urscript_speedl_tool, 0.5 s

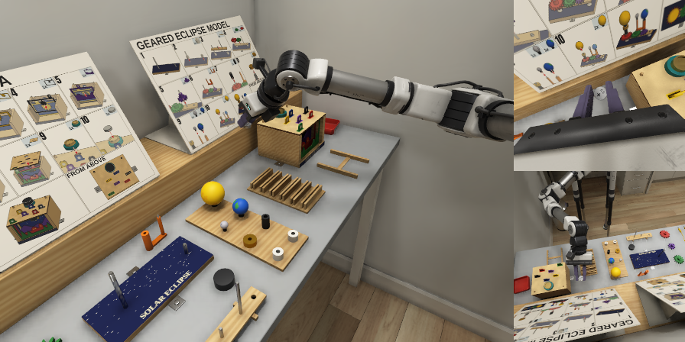R -43 356 787, -49 71 50, 72 1 69, 23. Base. Camera 1260, -2 55 83, 100 4 0

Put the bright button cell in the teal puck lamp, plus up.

speedl(in_tool([0.044, 0.223, 0.020, -0.21, 0.01, 0.21]), a=5)
rq_move(206)
set_base([0.000, 0.000, 0.000])
